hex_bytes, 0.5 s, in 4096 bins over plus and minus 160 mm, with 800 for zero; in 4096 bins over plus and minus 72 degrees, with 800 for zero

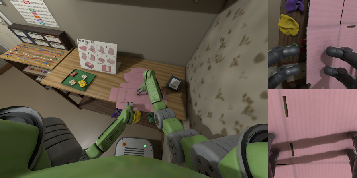R 112 767 447, 0 100 0, -100 0 8, 126, tips 18 -75 147, 18 75 147, -18 74 146, -18 -75 146. L -32 784 298, 4 85 53, 6 -53 85, 40, tips 18 28 131, 18 -28 130, -18 -28 130, -18 28 130. Base. Camera 781, 0 84 54, 100 0 0

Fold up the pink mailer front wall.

7FD7FC8038008008000E880080080080080080080080080080080780F80991686A800800800AF7800800800800800800800800800800800800800800800
